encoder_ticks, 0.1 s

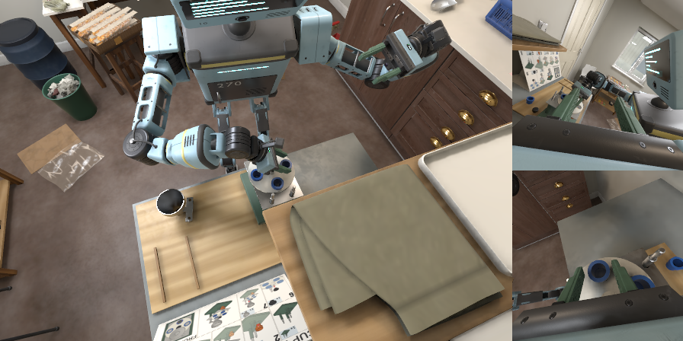R joints 102 20 -70 102 -92 64 -12, 471 87 192, 1 70 -71, 100 -1 0, 50. L joints 47 61 33 119 -43 74 -6, 363 319 444, 31 -95 -7, -90 -31 31, 64. Torso joints 397. Base. Camera 849 -69 900, -46 7 -89, 17 99 0
3213,2277,1256,3212,1000,2775,1909,50,2584,2737,2420,3405,1556,2894,1981,64,397,0,0,2048

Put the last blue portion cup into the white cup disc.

3237,2309,1280,3245,1010,2792,1956,50,2549,2697,2398,3378,1520,2927,1907,60,397,0,0,2048
